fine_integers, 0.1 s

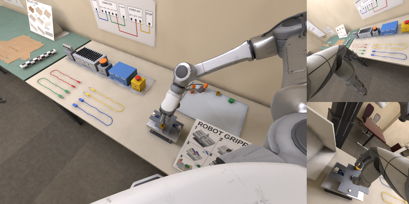R 398 -190 166, 0 0 -100, -59 81 0, 38, tips 14 24 134, 26 78 135, 7 78 135, -11 44 71. L 473 400 372, 0 0 -100, -100 0 0, 104, tips 9 10 133, 25 -112 135, 6 -113 135, -11 -113 131. Base. Camera 125 -20 730, 56 -18 -81, -30 -95 0
39769,-18978,16639,9731,-29869,32,3762,1424,2390,13354,2596,7777,13515,660,7766,13495,-1087,4354,7121,47287,40012,37172,22201,-22187,-13,10370,877,994,13308,2488,-11244,13485,649,-11259,13531,-1133,-11323,13129,0,0,0

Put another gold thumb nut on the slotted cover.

41849,-25227,16483,6821,-30653,36,3937,1456,2285,13355,2594,7855,13513,637,7908,13477,-1089,4373,7053,47263,39881,37242,22206,-22191,-26,10370,876,993,13308,2488,-11244,13485,649,-11259,13530,-1132,-11322,13129,2,2,2
